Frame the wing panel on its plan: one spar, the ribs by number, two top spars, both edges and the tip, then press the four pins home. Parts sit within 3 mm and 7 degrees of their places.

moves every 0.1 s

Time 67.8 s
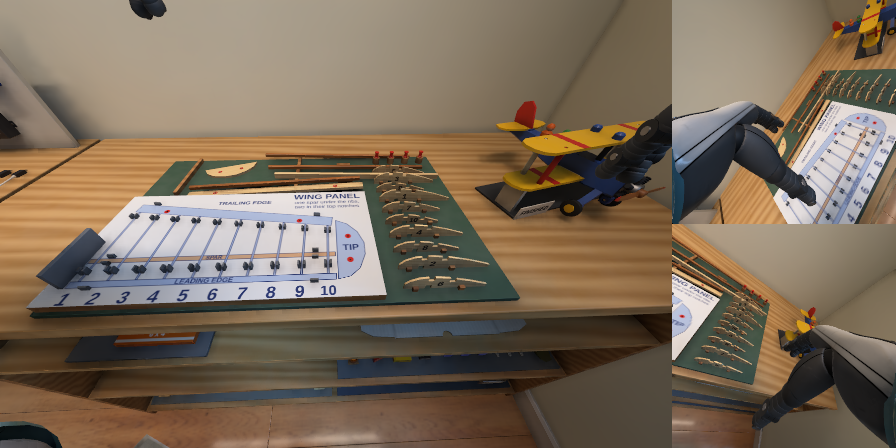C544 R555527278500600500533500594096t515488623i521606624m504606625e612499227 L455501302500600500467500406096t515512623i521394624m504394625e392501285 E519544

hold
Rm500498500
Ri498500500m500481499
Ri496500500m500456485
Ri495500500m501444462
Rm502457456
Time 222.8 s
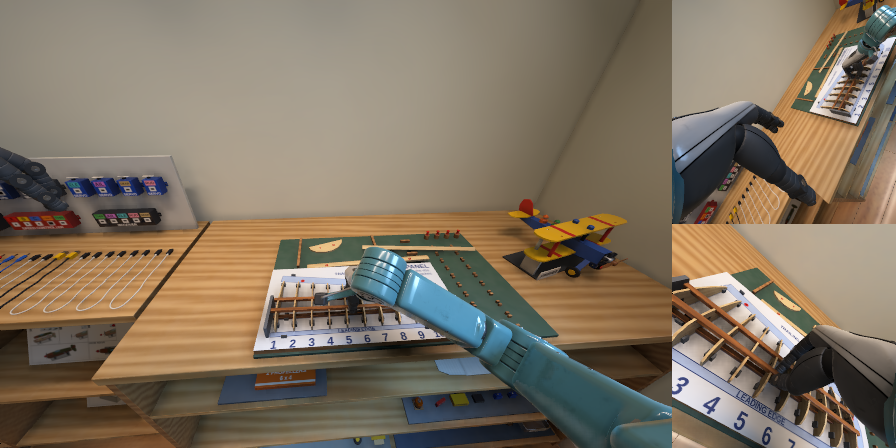C531 R508610336495600500498500600000t516538624i517556626m507545562e574597299 L407532298500600500464500407096t515512623i521394624m504394625e374538236 E481532

hold
hold
hold
Rt502507498i501492497
Rt500502499i500497499
Rt500499500i500501500
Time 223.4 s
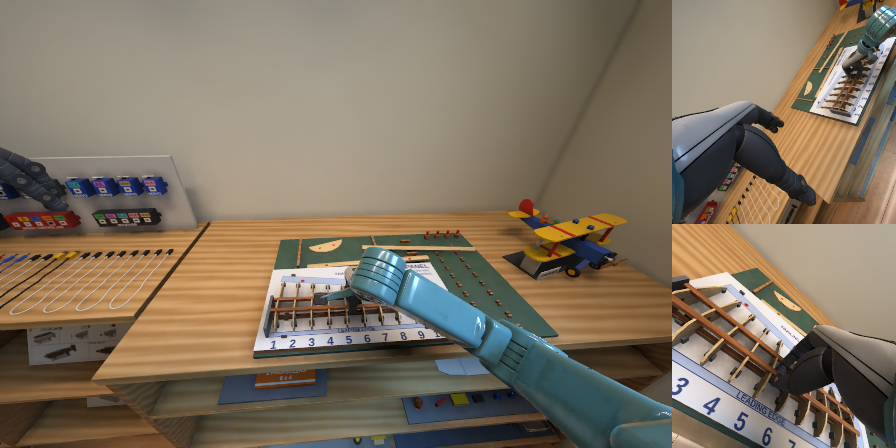C531 R508610337495600500498500600000t515537624i516556626m507545562e574597299 L407532298500600500464500407096t515512623i521394624m504394625e374538236 E481532

R500501500t500499500i500502500
Rt500499500i500502500
Rt500498500i500503500
Rt500495500i499504500m500500502
Rt500496500
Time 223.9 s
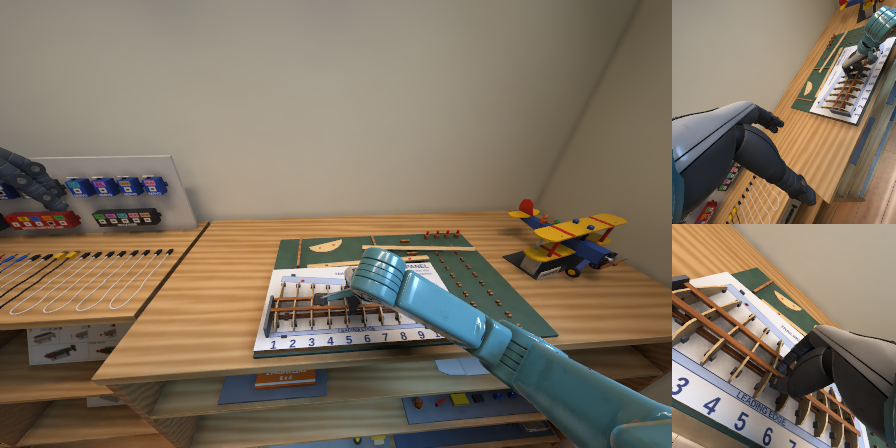C531 R508611336495600500498500600005t515534625i516561626m507545563e574597299 L407532298500600500464500407096t515512623i521394624m504394625e374538236 E481532

Rm500499507
Rm500498508
hold
Rm499501503
Rm499500502
Rm500500502
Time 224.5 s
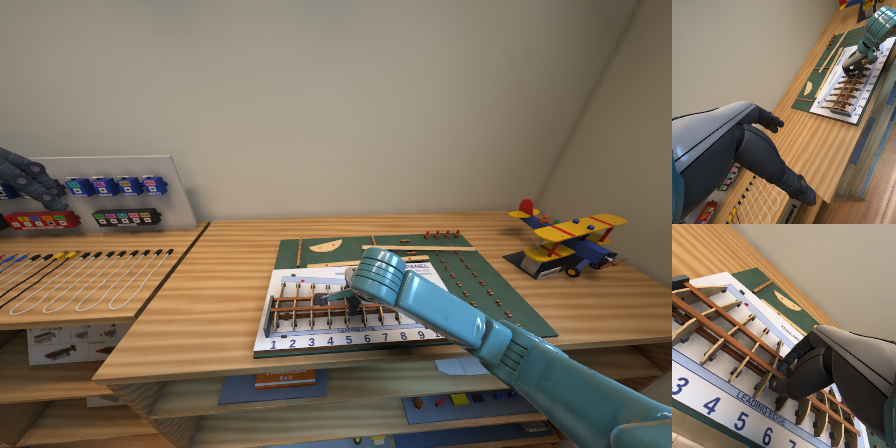C531 R508611336495600500498500600006t515532624i516562626m506543572e574597299 L407532298500600500464500407096t515512623i521394624m504394625e374538236 E481532

Rm500500502
R500498500t500498500i500502500m500500502
R500491500t500497500
R502484502
R511483512
R522487524
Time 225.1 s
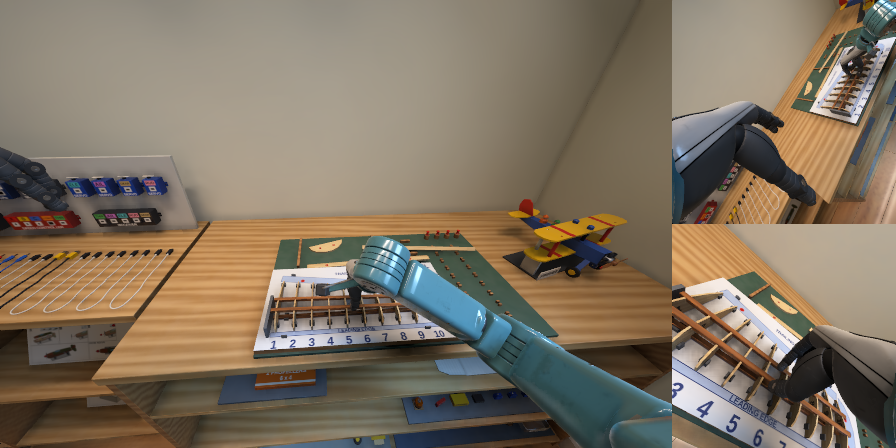C531 R510605339495600500498500600010t515529624i516564626m506544574e575595301 L407532298500600500464500407096t515512623i521394624m504394625e374538236 E481532

R534492536500501499500
R540496543
R543498546500501499500
R543500546e526484499
R543501546501500499500
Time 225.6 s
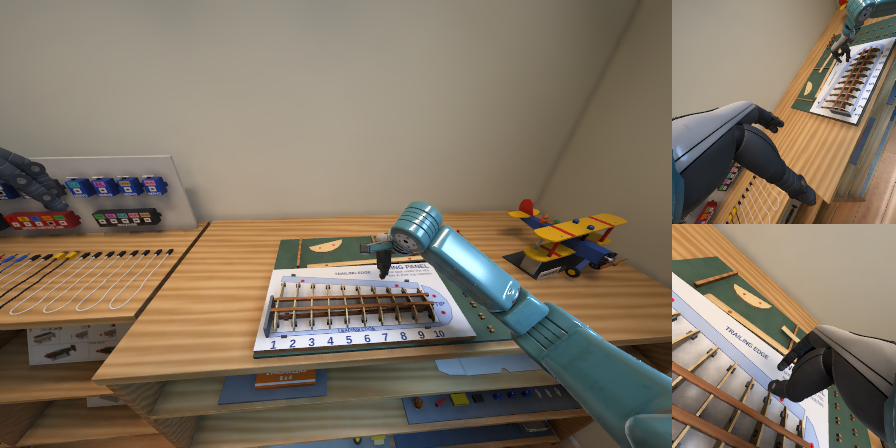C531 R531603361497600499500501600010t515529624i516564626m506544574e588587301 L407532298500600500464500407096t515512623i521394624m504394625e374538236 E481532

R544502546501500499500
R543503546501501499500
R543504546
R543506546501501499500
R542507544501501498500
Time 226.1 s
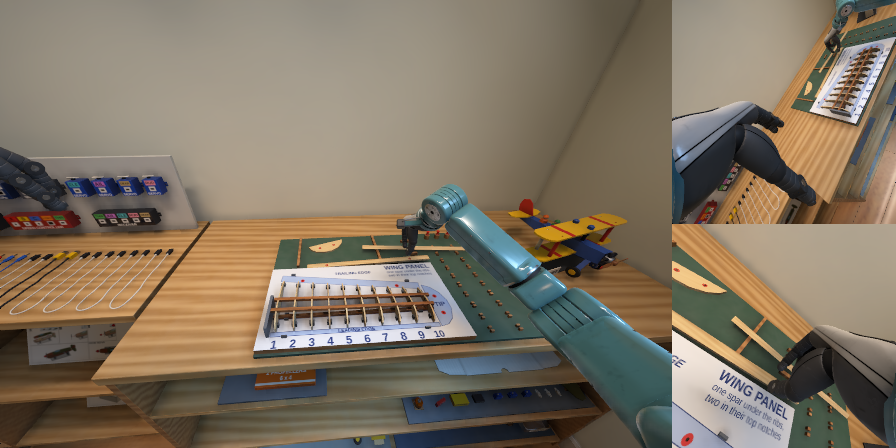C531 R554605385498600500501500600010t515529624i516564626m506544574e592581303 L407532298500600500464500407096t515512623i521394624m504394625e374538236 E481532

R535508538
R528509531
R520511523
R514513516
R507511508500500499500
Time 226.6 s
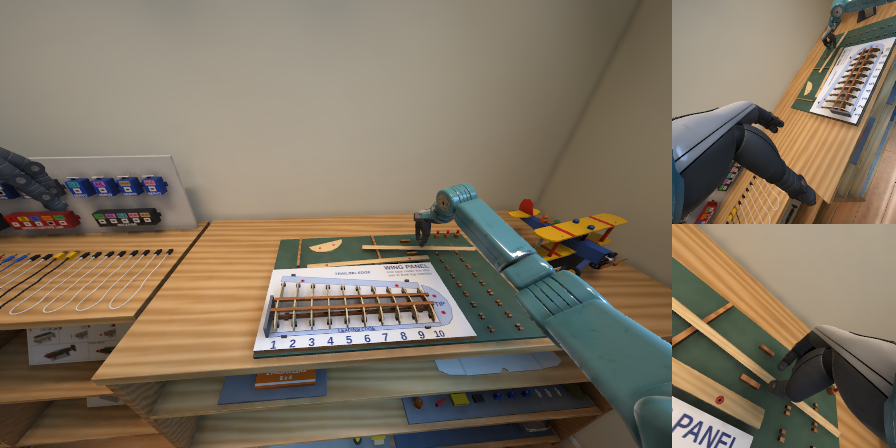C531 R569610401499600500501500600010t515529624i516564626m506544574e588576308 L407532298500600500464500407096t515512623i521394624m504394625e374538236 E481532

R501508503
hold
R499502500
hold
hold
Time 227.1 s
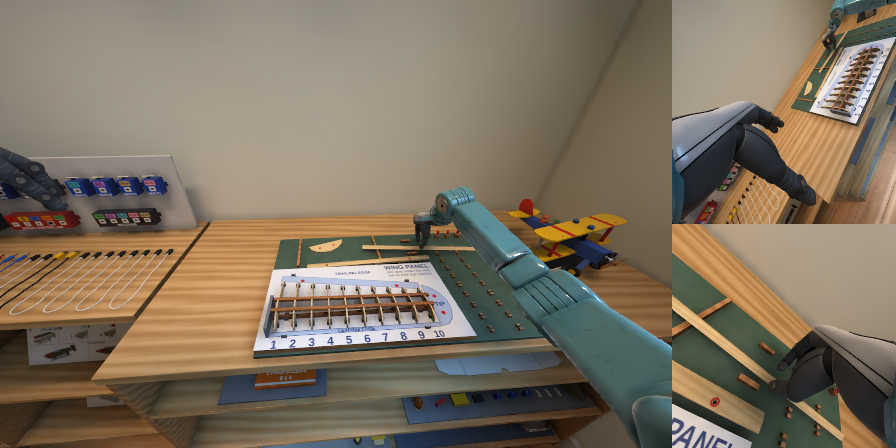C531 R569612402500600500501500600010t515529624i516564626m506544574e587577308 L407532298500600500464500407096t515512623i521394624m504394625e374538236 E481532

hold
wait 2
R501506499501500500500t500501500i499499500
R501511498
R501513499
R500511500
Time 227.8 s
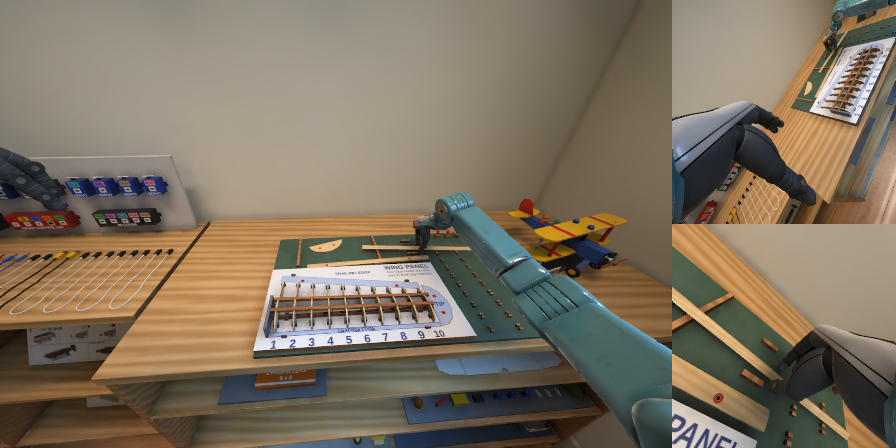C531 R569616401500600501501499600009t515530625i515563626m506544574e587578307 L407532298500600500464500407096t515512623i521394624m504394625e374538236 E481532

R500507499
R500503498
R500499497
R500498496
R500497496
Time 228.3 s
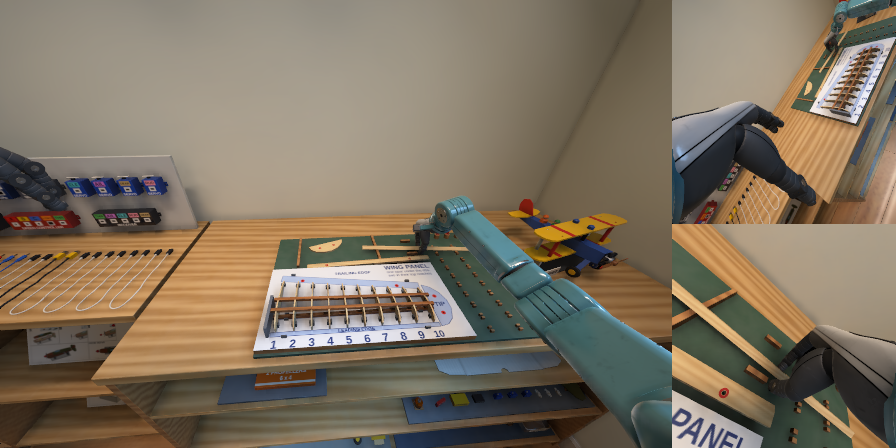C531 R569617400500600501501499600009t515530625i515563626m506544574e588580306 L407532298500600500464500407096t515512623i521394624m504394625e374538236 E481532

R500497496
hold
hold
hold
hold
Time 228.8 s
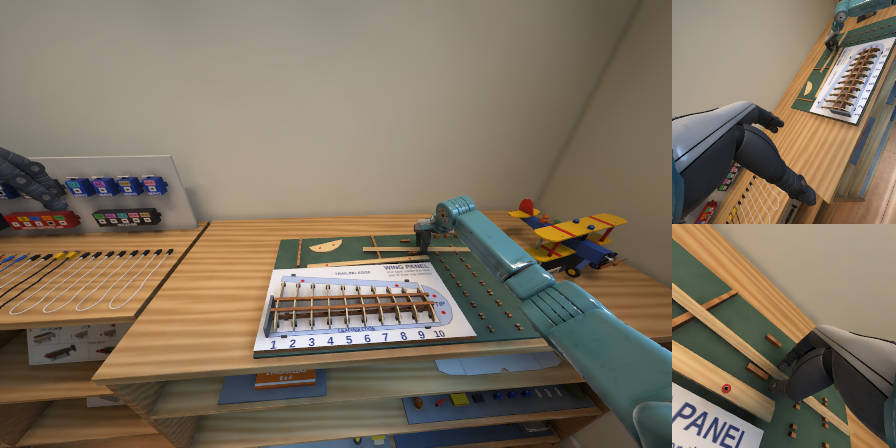C531 R569616399500600501501499600009t515530625i515563626m506544574e589580305 L407532298500600500464500407096t515512623i521394624m504394625e374538236 E481532

R500500504493499500500t500501500
R500500508487498500500
R499500507484498500500
R500501504485499500500
R499500501489499500500
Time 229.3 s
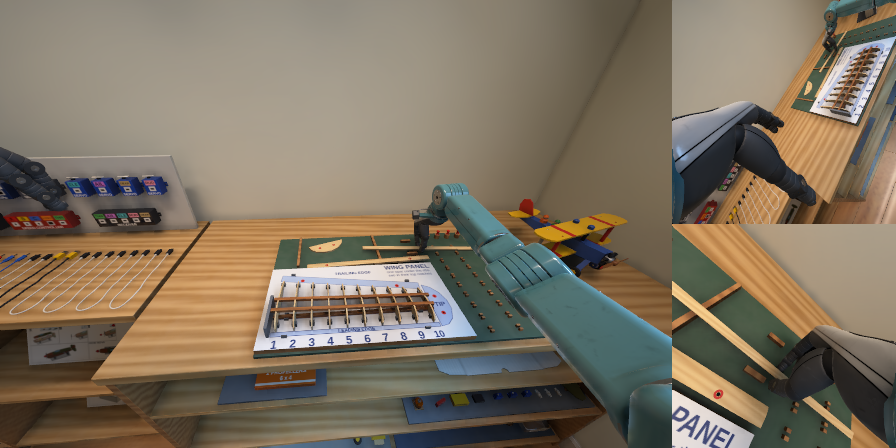C531 R569616401500598478499522598008t515531624i515563626m506544574e577568315 L407532298500600500464500407096t515512623i521394624m504394625e374538236 E481532

R499500500494500499500
hold
hold
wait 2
Rt500503500i501495500
Rt500505500i501493500
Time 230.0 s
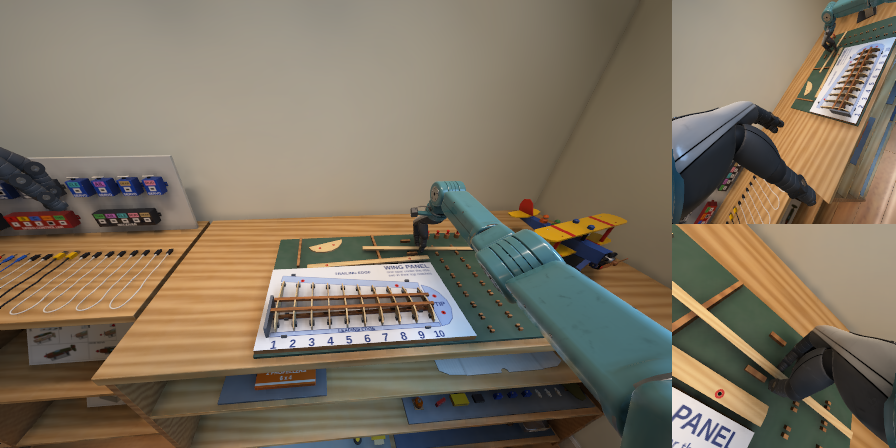C531 R569616401501597475499525597007t515531624i515562626m506544574e572563318 L407532298500600500464500407096t515512623i521394624m504394625e374538236 E481532

Rt500505500i501493500
Rt500505500i501493500
Rt500503499i501495498m500500499
Rt500507497i501492496m500500497
hold
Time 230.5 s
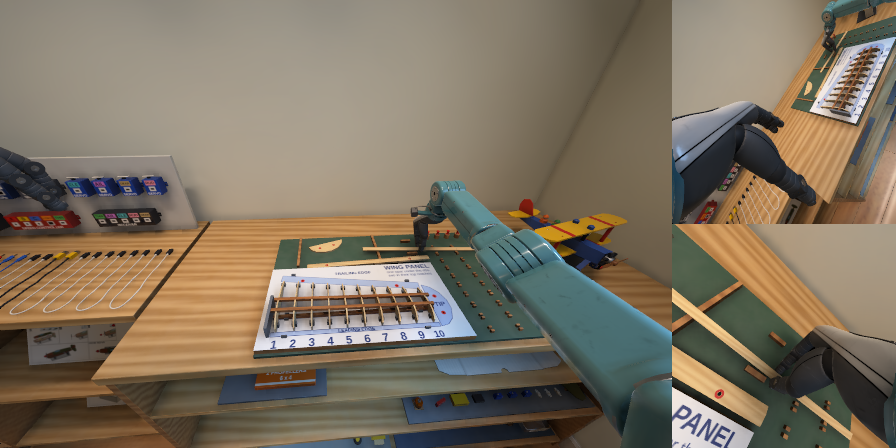C531 R569616401501597475499525597000t515535625i516556626m506544573e572563318 L407532298500600500464500407096t515512623i521394624m504394625e374538236 E481532

Rt501509498i501492498m500500497
R500501500i501494499m500500497
Rm500500497
Ri501493498m500500497
hold
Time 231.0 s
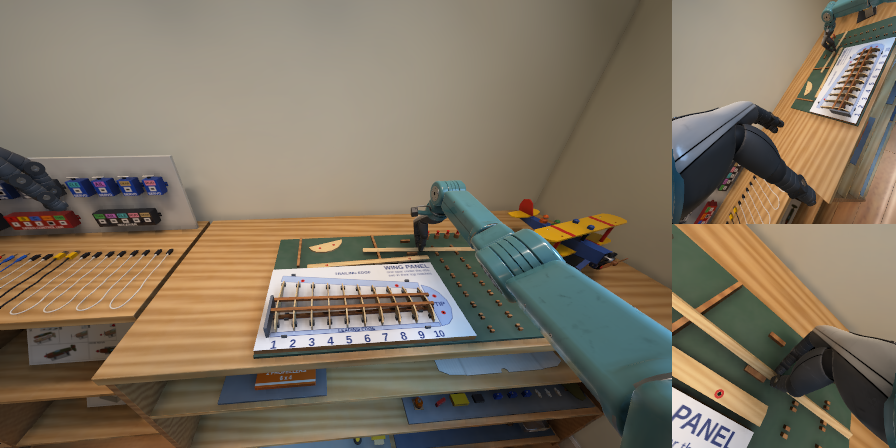C531 R569616401501597475499525597000t515536624i516555626m506544568e572563318 L407532298500600500464500407096t515512623i521394624m504394625e374538236 E481532

hold
R501502500506500500500
R501501499512500501500
R501501496514500501500
R501502496516500501500
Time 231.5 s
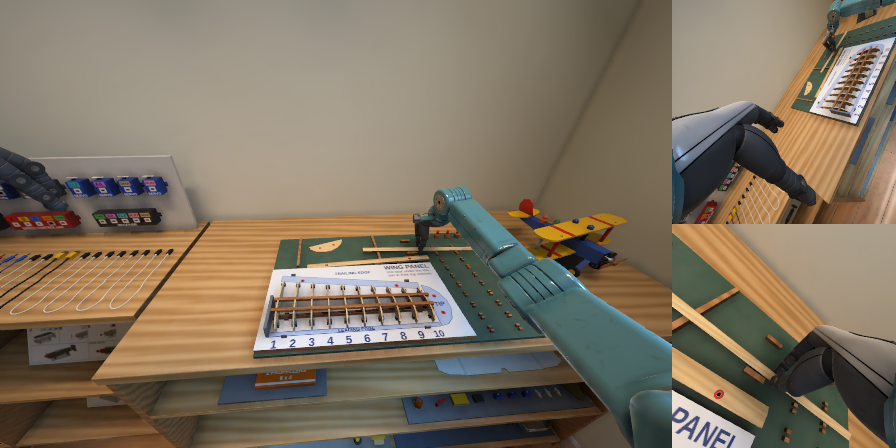C531 R569616401500600491499509600000t515537624i516553625m506544568e582574312 L407532298500600500464500407096t515512623i521394624m504394625e374538236 E481532

R501502497517500501500
R501502497517500501500e527517476
R500503497517500501500
R500504496517500501500
R500504496517500501500
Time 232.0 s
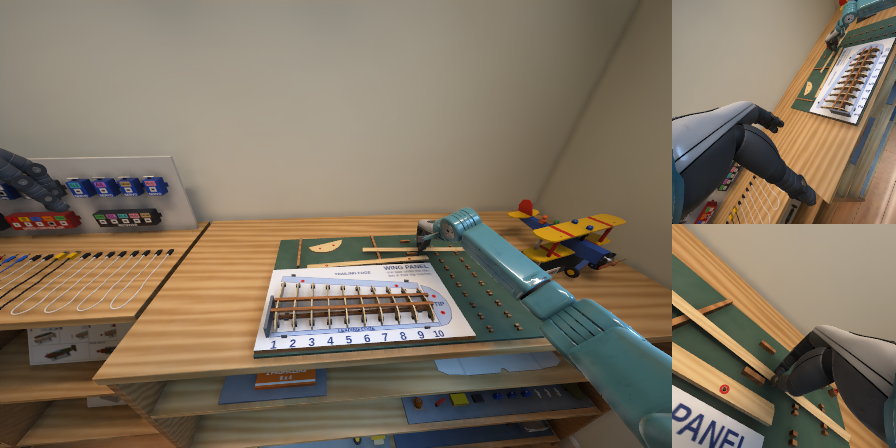C531 R569616400499597523499477597000t516538624i517552625m506544568e595584300 L407533299500600500464500407096t515512623i521394624m504394625e374538236 E481532

R500505497517500501500
R500504498512499501500
R500504499505499501500
hold
hold
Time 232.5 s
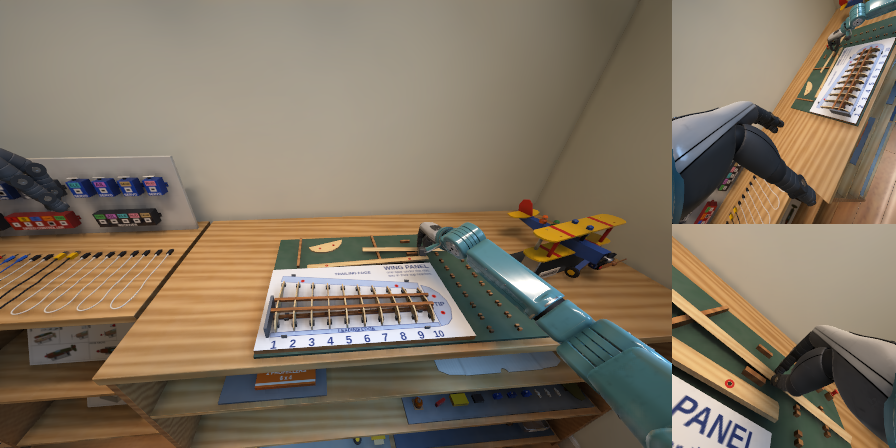C531 R569616400497593536499464593000t515538624i516553625m506544568e600588293 L407533299500600500464500407096t515512623i521394624m504394625e374538236 E481532

R500504500500500500500
R500504499
R500503498
R500503498
R500503497
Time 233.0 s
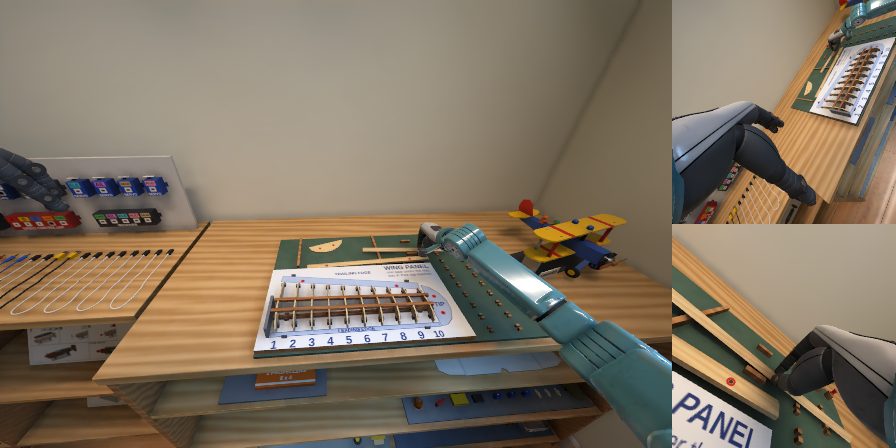C531 R569616399497593537499463593000t516539624i516553625m506544568e600588292 L407533298500600500464500407096t515512623i521394624m504394625e374538236 E481532

R500503497
R500504496i501494498m500500499
R500504496t500502499i501493498
R500504496
Ri501494498
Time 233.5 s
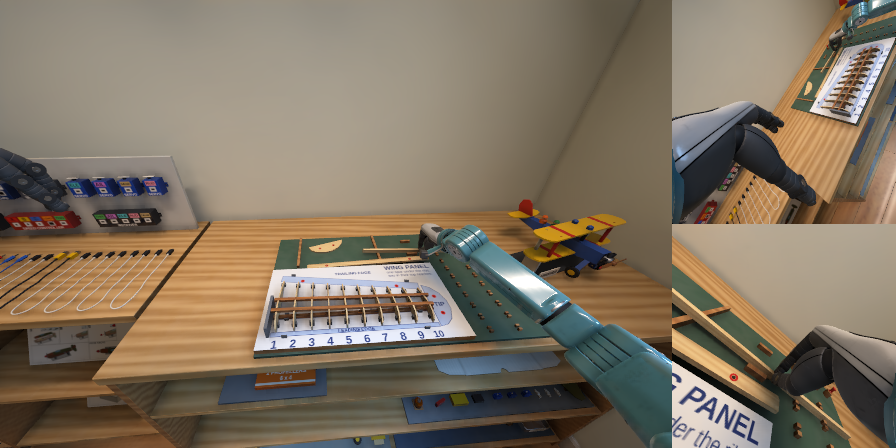C531 R569615397497593537499463593000t516541623i517552625m506544567e602588291 L407533299500600500464500407096t515512623i521394624m504394625e374538236 E481532

Rt500503499
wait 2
R500503500
R500502500
R500500500
R500498500
R500498500
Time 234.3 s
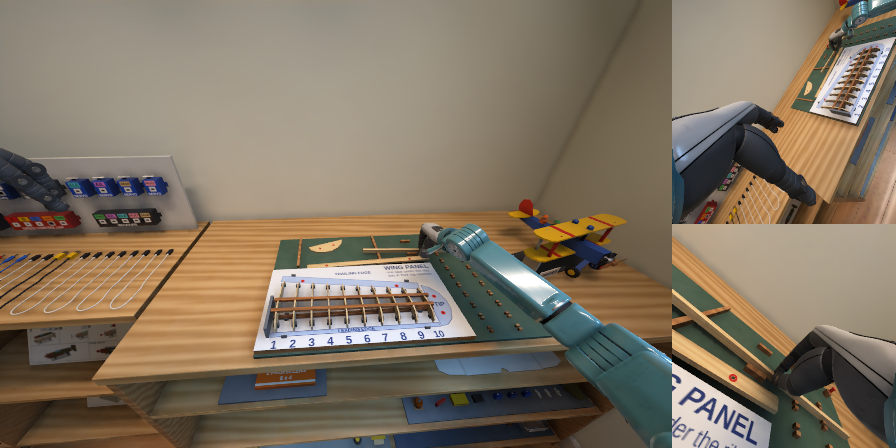C531 R569615397497593536499464593000t516540623i517552625m506544567e602588291 L407533298500600500464500407096t515512623i521394624m504394625e374538236 E481532

Rt500504499i501494498
Rt500506498i501493497m500501498
Ri501493497
Rm500501497
hold
Rm500500498
L500500500
R500500499t500501500i500498500m500500499
Ri500499500m500500501
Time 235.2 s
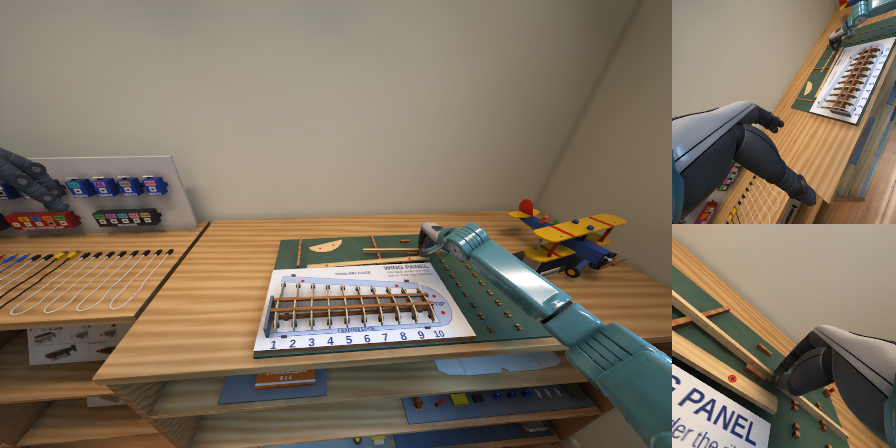C531 R569615397497593536499464593000t515540623i517551625m506545563e602587291 L407533298500600500464500407096t515512623i521394624m504394625e374538236 E481532

Rt500501500m500499503
Rm500499504
hold
Ri500497499m500500502
R500500500498500500500
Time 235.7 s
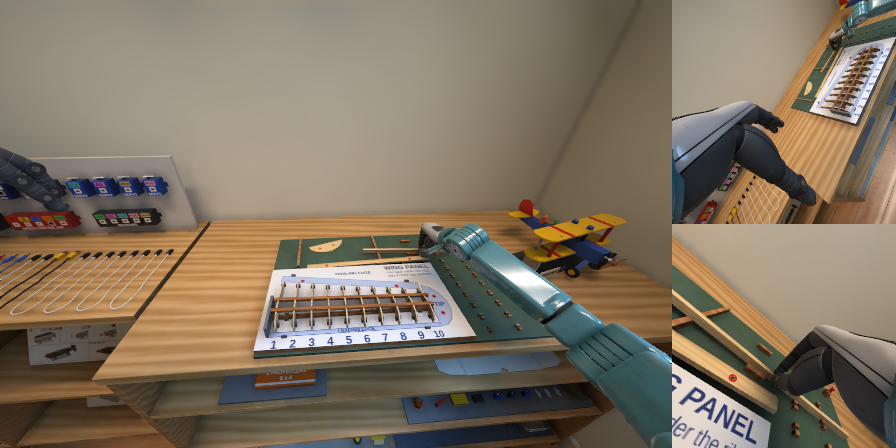C531 R570615397497593536499464593000t515540624i517552625m506544567e602587291 L407532298500600500464500407096t515512623i521394624m504394625e374538236 E481532

R500499502492500500500t500498500i500502500m500500503
R501498505486500499500t500493500i499509500m500500505
R500498506484499498500t500490501i498514501m500500506
R500498505484499499500i499511500m500500502
R500498504483500499500i499506500m500500502
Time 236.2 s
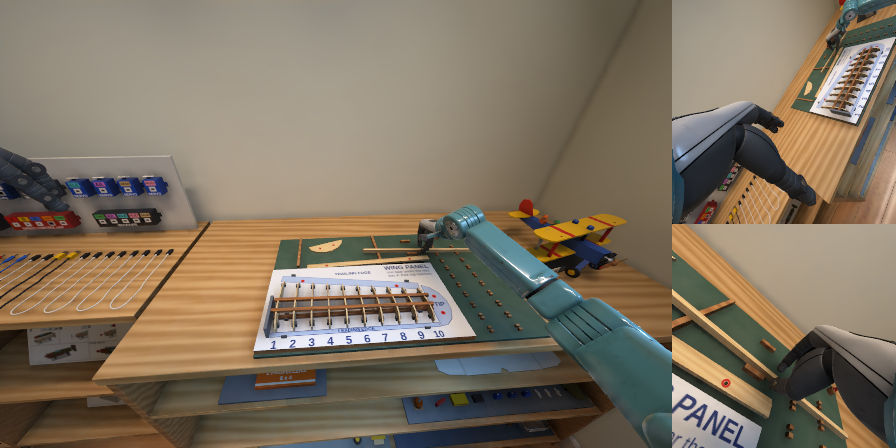C531 R570614398498599514498486599007t515531624i515563626m506544573e596582300 L407533298500600500464500407096t515512623i521394624m504394625e374538236 E481532

R500498504485500499500t500498500
R499499503492499499500m500500502
hold
hold
hold
R500500500
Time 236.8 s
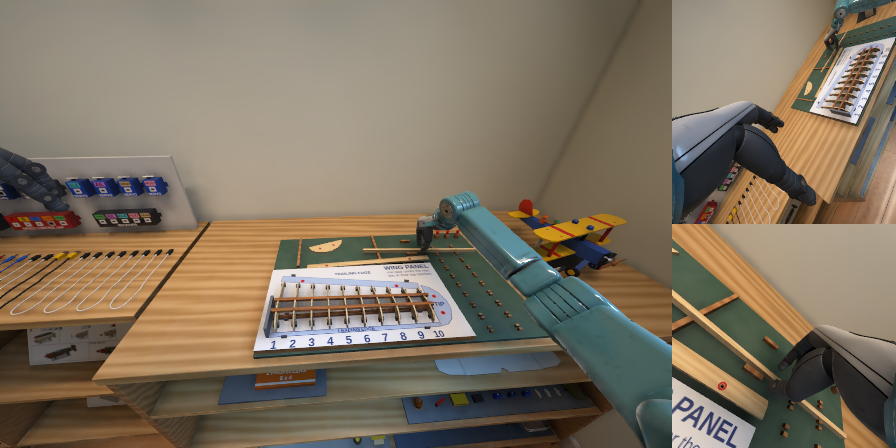C531 R570614399500600501497499600010t515529624i515564625m506544574e591578306 L407533298500600500464500407096t515512623i521394624m504394625e374538236 E481532

hold
hold
R499506500500501500500t500504500i500496500
R498512501500502500500t500505500i501495500
R499510501t500505500
Rt500505500i501495500
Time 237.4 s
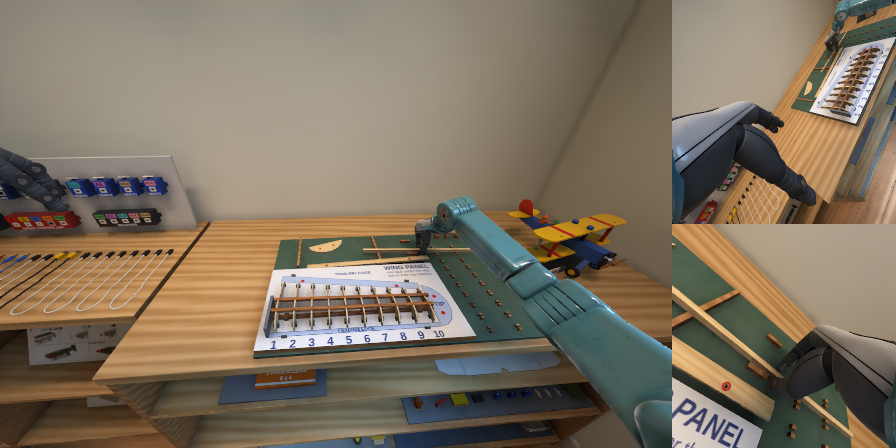C531 R569617399500600500499500600004t515534624i516560625m506544574e590579305 L407533298500600500464500407096t515512623i521394624m504394625e374538236 E481532

R500500500t500504500i500495500
Rt500505500i500495500
Rt500501499i500498499
Rt500505498i501495498m500500498
Rt501509496i502491496m500500497
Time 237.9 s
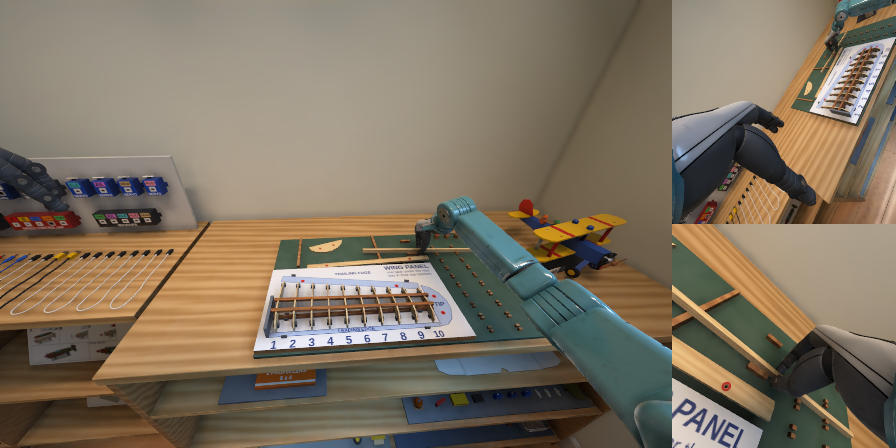C531 R569617399500600501499499600000t515536624i516557625m506544574e590579305 L407533298500600500464500407096t515512623i521394624m504394625e374538236 E481532

hold
Rm500500497
Rt501508498m500500497
R500498500m500500497
R500487500m500500497
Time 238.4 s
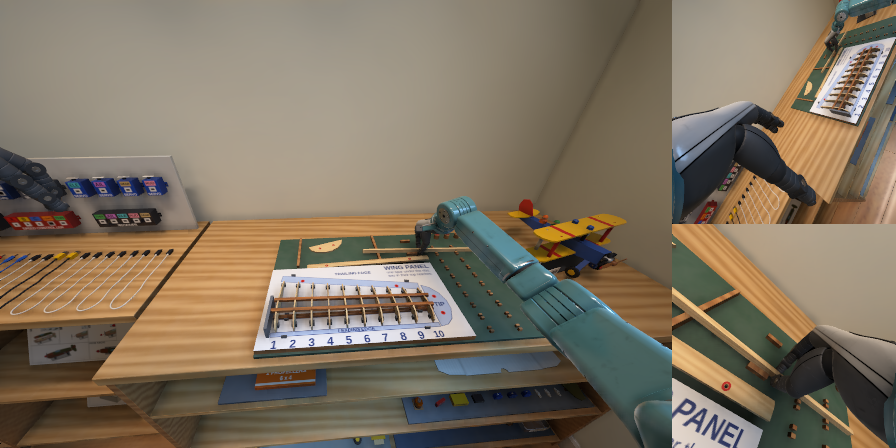C531 R569617399500600501499499600000t515537624i517557625m506544569e590579305 L407533298500600500464500407096t515512623i521394624m504394625e374538236 E481532

R499476499500499500500
R495472494500493500500m500500497
R491475488500486500500
R487479483500479500500m500500497
R484484479500474500500
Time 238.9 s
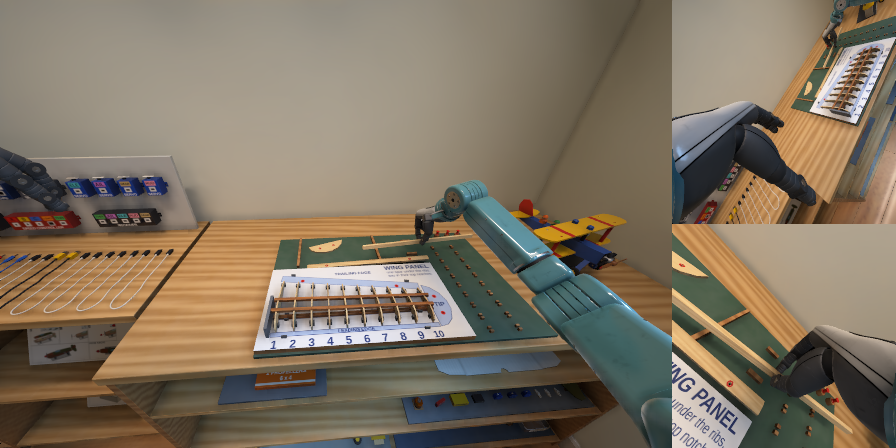C531 R566604394500600501480499598000t515537624i517557625m506544566e594576305 L407533298500600500464500407096t515512623i521394624m504394625e374538236 E481532

R483488478500472500500m500500497
R483491478499472500500
R482493478499472500500
R482494477500472500500
R483494477500472500500
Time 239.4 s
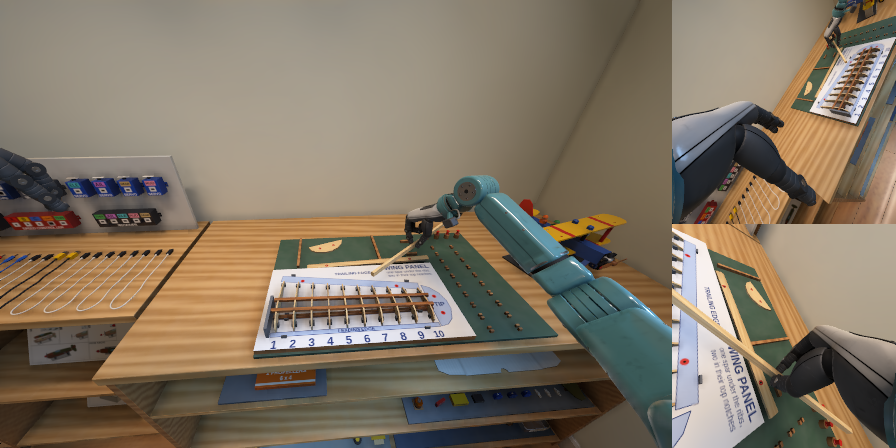C531 R556599382500600501434499575000t515537624i517557625m507544563e598575303 L407533298500600500464500407096t515512623i521394624m504394625e374538236 E481532

R483495478500472500500
R482495478500472500500
R482496478500472500500
R483497478499472500500
R483498478499472500500
